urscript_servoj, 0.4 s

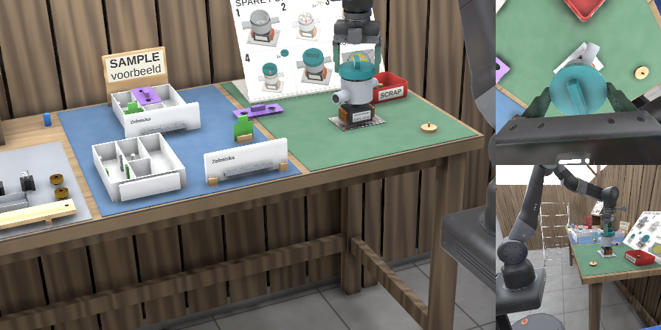R joints -19 34 69 0 76 -124, 592 115 147, 0 0 -100, -60 -80 0, 90. Torso joints 404. Base. Camera -1159 1039 850, 85 -30 -44, -35 -93 -5
servoj([-0.3328, 0.5974, 1.2107, 0.0005, 1.3338, -2.1643])
rq_move(46)
set_torso([0.404])
set_base([0.000, 0.000, 0.0000])

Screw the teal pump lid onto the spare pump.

servoj([-0.3339, 0.5978, 1.2173, -0.0022, 1.3239, -2.1601])
rq_move(69)
set_base([0.000, 0.000, -0.0001])
